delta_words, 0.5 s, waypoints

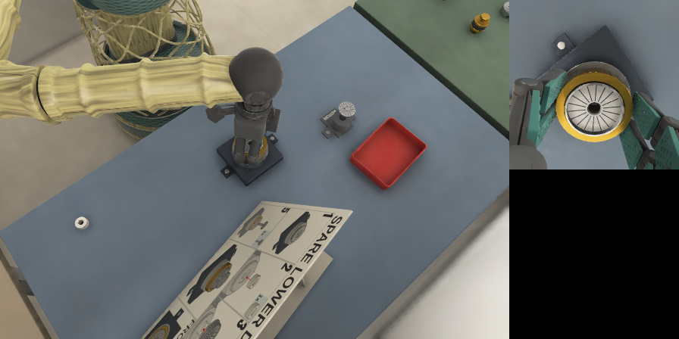R 19 708 358, 0 100 0, 23 0 97, 68. Camera 776, 3 92 39, 100 -4 0

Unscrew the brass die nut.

R right 1 down 1 away 1 ccw 1 open 13
